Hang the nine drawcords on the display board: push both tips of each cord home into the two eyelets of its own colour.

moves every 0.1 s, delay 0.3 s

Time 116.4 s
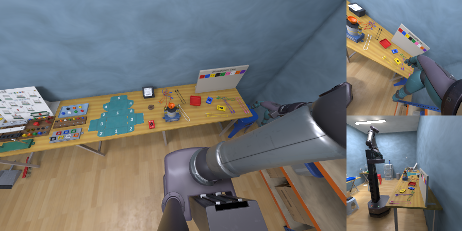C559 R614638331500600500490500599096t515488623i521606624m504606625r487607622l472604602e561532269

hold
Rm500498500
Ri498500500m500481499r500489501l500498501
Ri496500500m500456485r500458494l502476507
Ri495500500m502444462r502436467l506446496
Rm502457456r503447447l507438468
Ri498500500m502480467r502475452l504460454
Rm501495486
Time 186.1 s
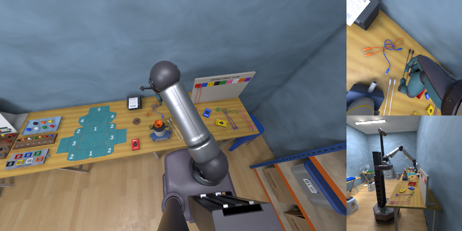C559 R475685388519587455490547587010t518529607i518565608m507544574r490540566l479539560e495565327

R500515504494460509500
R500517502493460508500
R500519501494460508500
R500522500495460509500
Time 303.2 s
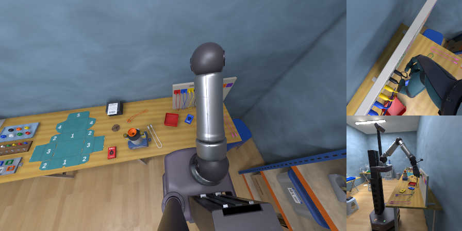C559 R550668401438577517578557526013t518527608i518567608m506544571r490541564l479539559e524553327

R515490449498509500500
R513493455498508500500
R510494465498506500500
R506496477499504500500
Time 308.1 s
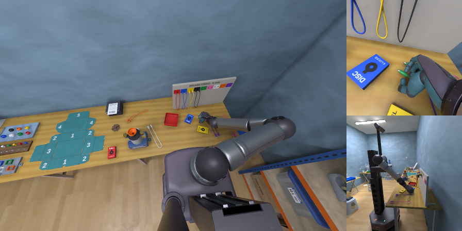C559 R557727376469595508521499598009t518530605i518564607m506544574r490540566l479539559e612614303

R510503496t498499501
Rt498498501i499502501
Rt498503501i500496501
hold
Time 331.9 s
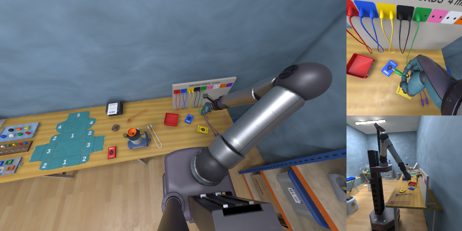C559 R553682368454586479532538587000t518539606i519551608m507546562r490544556l478542551e578553308

R522476534494540507500e466491513
R519478535495539507500t503518488i504483487
R514483535495537508500t502516490i503486489
R508488533496533507500i503486490
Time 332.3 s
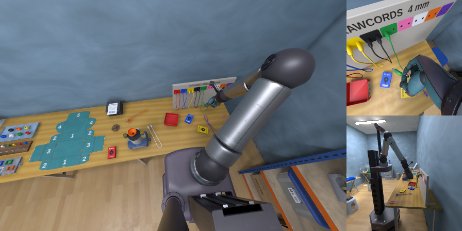C559 R560675379443582495562547562000t518539606i519551608m507546562r490544556l478542551e566548312

R503493527497526506500
R499497520499518504500
R498499512500511502500
R499499506500507501500
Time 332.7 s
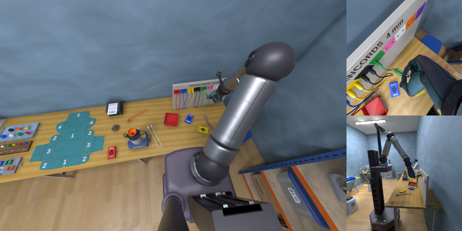C559 R563670391438577514576555533000t518539606i519551608m507546562r490544556l478542551e557548317

R499499503
hold
hold
hold
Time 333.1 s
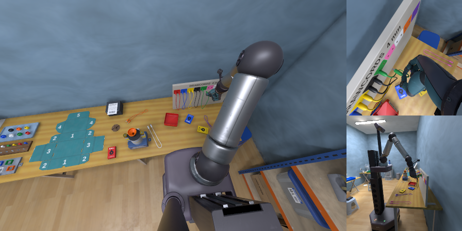C559 R563670394438576520578557525000t518539606i519551608m507546562r490544556l478542551e554548320

hold
hold
hold
hold
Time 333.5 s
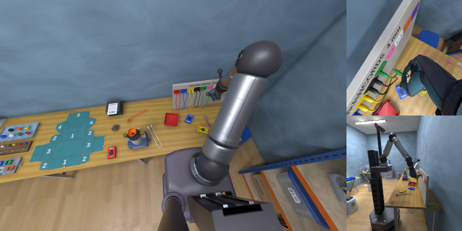C559 R563670395438576521578557524000t518539606i519551608m507546562r490544556l478542551e554549320

R500500505502498501500
R499500511504496501500
R499500515505496501500
R498500514
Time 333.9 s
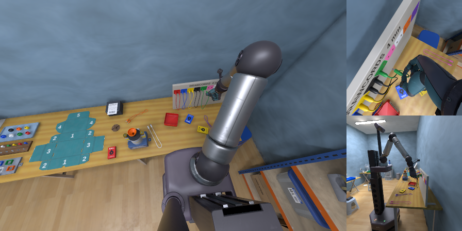C559 R563670395438576521578557525000t518539606i519551608m507546562r490544556l478542551e554549320

R498500511
R498499509
R498499507
R498499507
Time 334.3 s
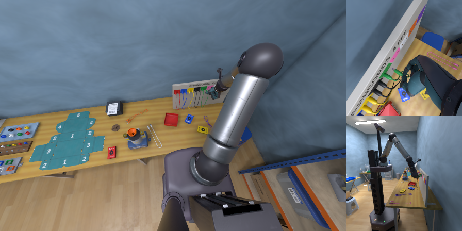C559 R562670400437574521577557530000t518539606i519551608m507546562r490544556l478542551e557551321

R498499507
R498500507499501500500
R498499508498503500500
R498498510498504499500t503519488i504483487
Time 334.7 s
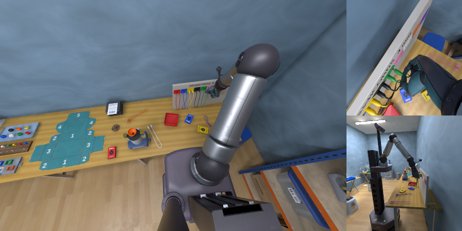C559 R561670402437574521577557530000t518539606i519551608m507546562r490544556l478542551e556552323

R497497512498504499500t503521485i505481484
R497497512498504499500t504524483i506479482
R497498510t504526480i506477479
R497498509t505528477i507475476
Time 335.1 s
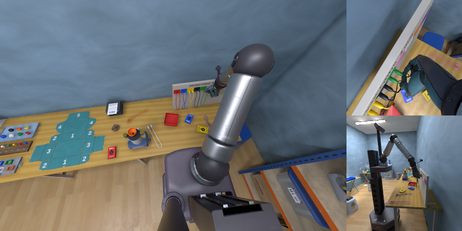C559 R561670405438575522578557526000t518539606i519551608m507546562r490544556l478542551e553553325

R498499505501499500500t505529476i507474475
R500499502502497500500
R500499501
R500499502502498500500
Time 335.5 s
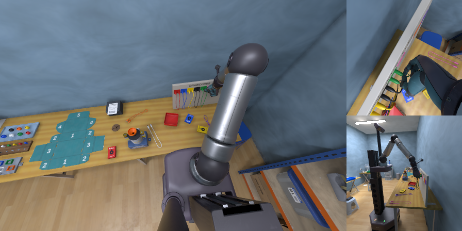C559 R561670406438576522579557524000t517540606i519551607m507546562r490544556l478542551e551553327

hold
Rt506528476
hold
hold
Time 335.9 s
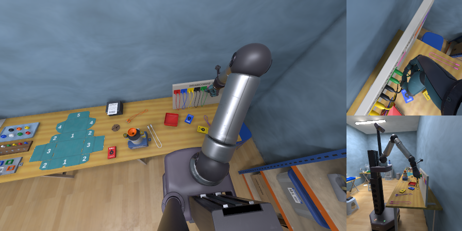C559 R561670405438575522578557527000t517540606i519551607m507546562r490544556l478542551e553553325

hold
R500499502t506527477i507475476m500499501
R500499501t503518487i504484486m500500502r500499502l501498502
R500499500t501501497i500502497m499500505r500498506l502497504
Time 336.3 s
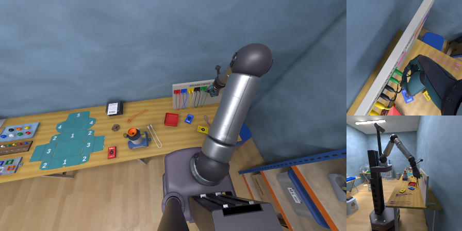C559 R561670405438575522578557527000t517540606i519551607m507546562r490544556l478542551e553553325

R500499499t500490500i498513500m499499510l501498506
R503496498t500488501i498514500l500499504
R507492495t500488503i498513502m500499506r500500502
R511488490t500495501i499505501m500500503r500500502l500500502
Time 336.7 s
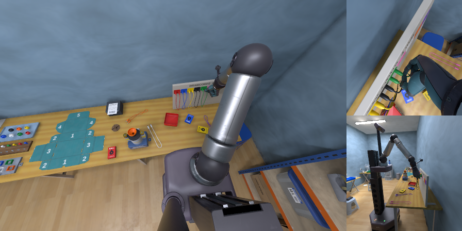C559 R561670404438575522578557527000t518538605i519555606m506545567r490542561l479540555e553552325

R513485484499501500500t500499500i500500501
R514486473498503500500t500502499i500498500m500500501r500500502
R516487462496505499500l500500502
R515489453496507499500r500499501
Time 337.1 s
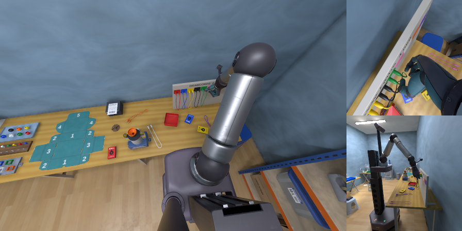C559 R564667402438575522578557527012t518528607i517566608m506544574r490542563l479540558e554550322

R515490450495507499500r500499501
R513492456496506499500
R510494465496505499500r500499501
R506496477
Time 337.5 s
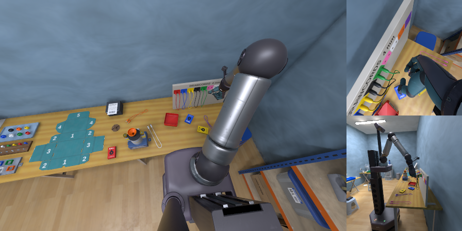C559 R569664390440577523580557520010t518529606i517565608m506544574r490541565l478539559e553544314

R503497486
hold
R501499496
hold
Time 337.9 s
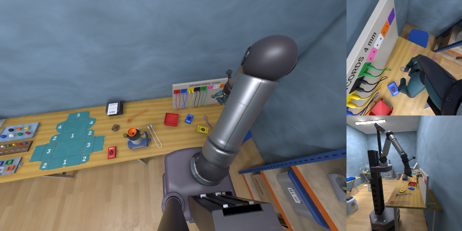C559 R571662381442578523581557514010t518530606i517565608m506544574r490540566l478540560e551541310

hold
hold
R505503496500493500500
R511507492500484501500
R517512489499474503500
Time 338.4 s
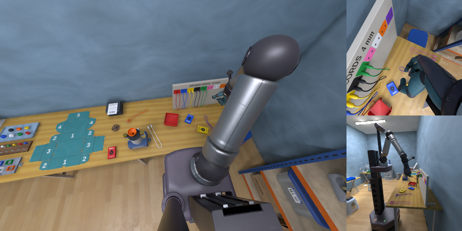C559 R571662380442578523581557514010t518530606i517565608m506544574r490540566l478540560e551541309

R521514487498467505500
R523515486498463505500
R523516485499460503500
R523516484501459500500e544523496
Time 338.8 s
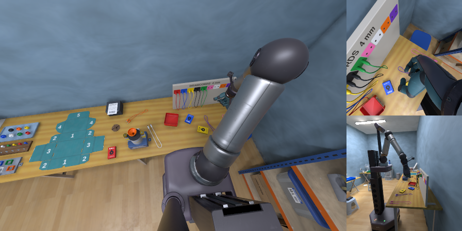C559 R575665377436577508575559531010t518530606i517565608m506544574r490540566l478540560e561544309

R522517484503459498500
R522516484505459497500
R522517484505459497500
R522516484505459498500
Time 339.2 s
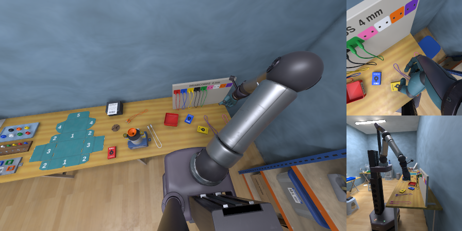C559 R582670371438576480554560559010t518530606i517565608m506544574r490540566l478540560e575551309

R522517484505459498500
R522517485506459499500
R522517484507459499500
R522516484508459500500
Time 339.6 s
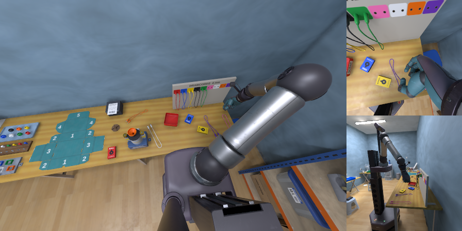C559 R590676366454579459524555580010t518530606i517565608m506544574r490540566l478540560e585557307

R521516484508459501500
R520516485508460502500
R520517485508460502500
R520518485507460503500
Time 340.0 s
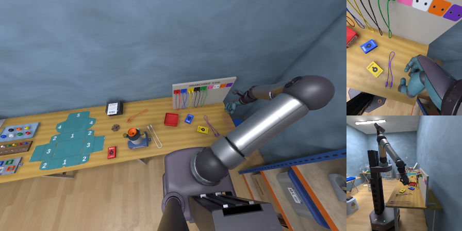C559 R598681361475582449486549586010t518530606i517565608m506544574r490540566l478540560e594565304

R519519485507459504500
R518520485506459505500
R518520485506459506500
R517521486506460507500
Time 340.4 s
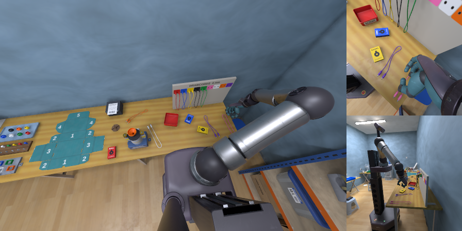C559 R606688356497586450444540572010t518530606i517565608m506544574r490540566l478540560e601574302

R515522487507461510500
R513523488507462513500
R512523489506463516500
R511524491505463518500
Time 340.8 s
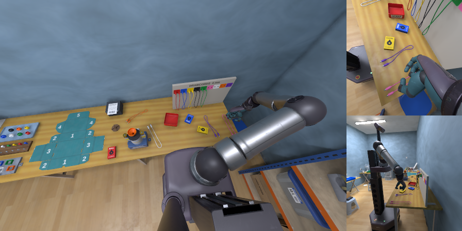C559 R611694353510590457418532547010t518530606i517565608m506544574r490540566l478540560e606584302

R509525492503463518500
R507527493501464517500
R505529493500467514500
R504529495500476509500
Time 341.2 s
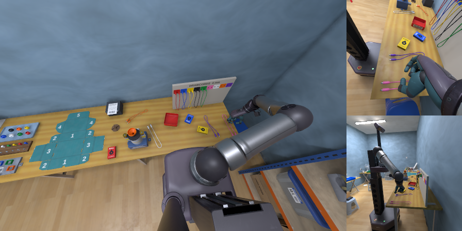C559 R615702350509594466402513511010t518530606i517565608m506544574r490540566l478540560e609598305

R502526496500486505500
R501517498
R500509499
R499503499
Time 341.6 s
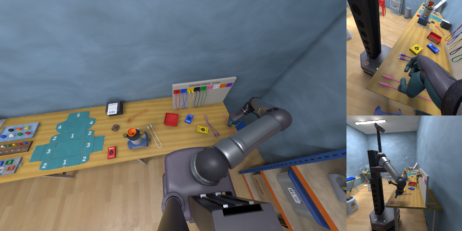C559 R617711349506595468402500482010t518530606i517565608m506544574r490540566l478540560e607612311

hold
hold
hold
hold
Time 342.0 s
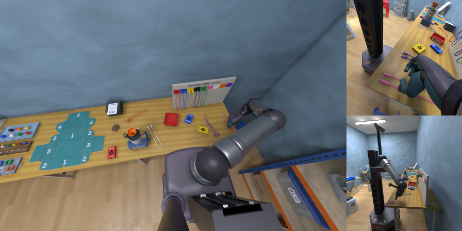C559 R617714349506595468402500480010t518530606i517565608m506544574r490540566l478540560e607614312

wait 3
R502507486500499497500
R505515474501498494500e509492483
R507524466502498491500
R506529468502498491500
R504527477
R501522487
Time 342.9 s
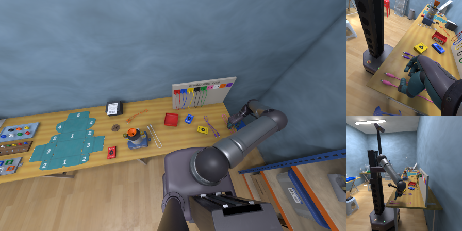C559 R618717344510594469402503479010t518530606i517565608m506544574r490540566l478540560e609612308

R495514493
R490508495
R486504496499500505500
R484504495498500510500t499499501
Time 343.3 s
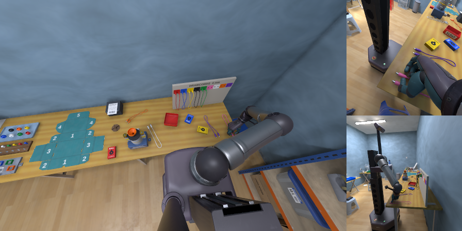C559 R619725337516594470403510478010t518530606i517565608m506544574r490540566l478540560e610614306

R486504496498500511500
R489505497
R492505501
R494506506t497500501
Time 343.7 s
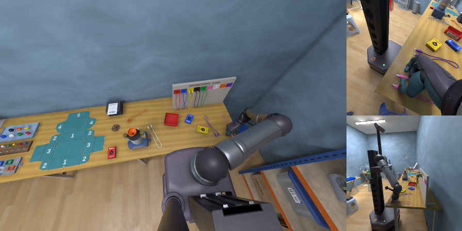C559 R616726337512594469403505478010t519529606i517565608m506544574r490540566l478540560e611615306

R495506510
R496506512t496505501i501495500
Rt499505500
R497503505i500495500
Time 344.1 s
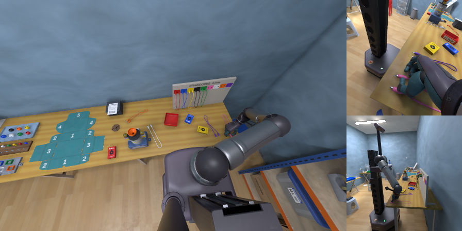C559 R614727338509595469402502478010t519530606i517565608m506544574r490540566l478540560e610617307

Ri500495500
hold
Rt499501501i501496501
Rt499502501i501496501
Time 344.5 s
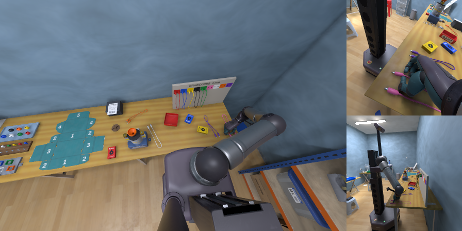C559 R613727340507595468402500478003t519534606i518560607m506544574r490540566l478540560e609619309

Ri500496501
Rt499503500i500496500
Ri500496500
Rt499498500i500498500
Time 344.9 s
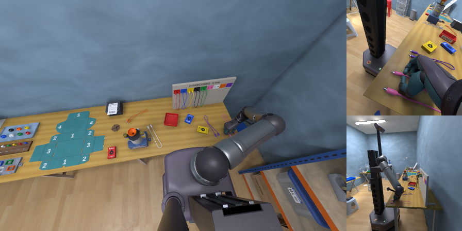C559 R613727340507595468402500478000t519536606i519555607m506544574r490540566l478540560e609619309

Rt500504498i501496498m500500499r500500499l500500499
Rt500510494i502491494m500500497r500500497l500500497
Rt501515492i503487492l501500497
Rm500500497r500500497
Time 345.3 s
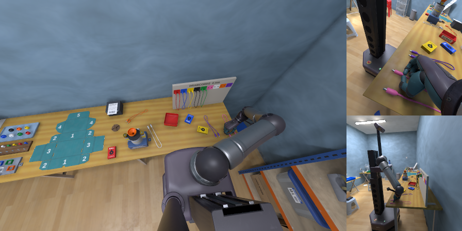C559 R613727340507595468402500478000t519536605i519552607m506544574r490540566l478540559e609619309

Rm500500497r500500497l501501498
Rm500500497l501500498
Rm500500497r500500497l500500498
Rm500500497r500500497l500500498
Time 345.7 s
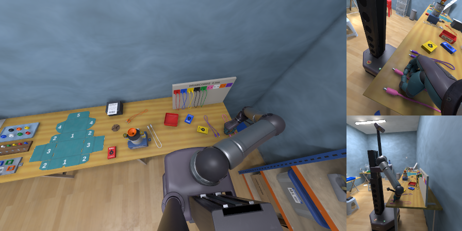C559 R613727340507595468402500478000t519538605i519551606m506544571r490540563l479540557e609619309

Rt501514493m500500497l500500498
Rm500500497r500501498l500501498
Rm500500497r500501498l500501498
Rm500501498
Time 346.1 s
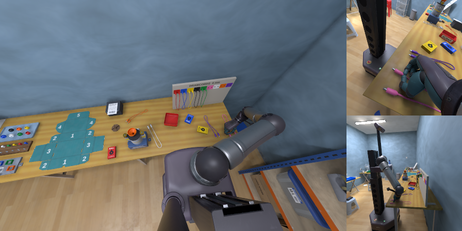C559 R613727340507595468402500478000t519538605i519551606m506544567r490540559l479540554e609619309

Rm500501498r499501499
Rl500501499
Rr499501499
Rr500502499
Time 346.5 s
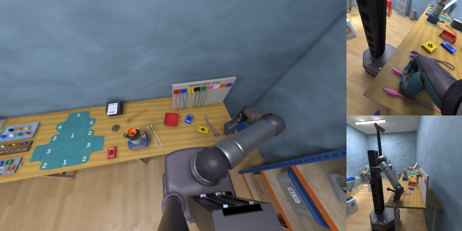C559 R613727340507595468402500478000t519538605i519551606m506544564r491541557l478541552e609619309

hold
hold
hold
hold
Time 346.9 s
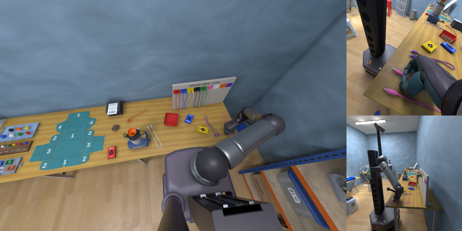C559 R613727340507595468402500478000t519538605i519551606m506545563r490542556l478542551e609619309

hold
hold
R499496499t501517490i503485490
R500489499t503526482i505478482m500500501
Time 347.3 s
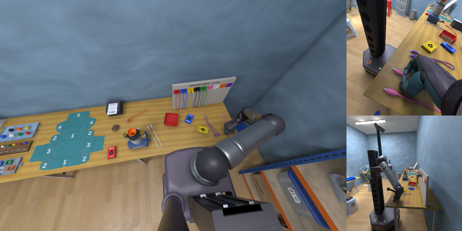C559 R613727340507595468402500478000t519538605i519551606m506545563r490543556l478542551e609619309

R501479499t504528479i506476479
R503467499500502499500t503525482i505478482m500500499
R504453498501508495500t503521485i505481485m500501498r500501498l500501499
R506441498502515491500t502518489i504484489m500501497l500501498e508442474
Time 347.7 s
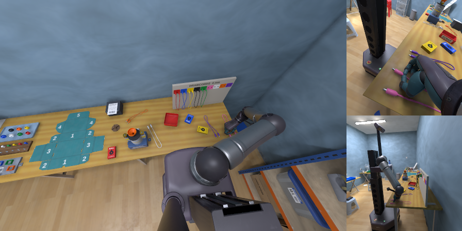C559 R613726340507595468402500478000t518539605i520551606m506545563r490543556l478542551e609617308

R506433497502521484500t501514492i503487492m500501499l500500499e504428468
R506429497502524479500e495419469
R506427497501526476500t501515491i503486491m500499501r499500501l500499501
R506426498499526476500t502517489i504485489
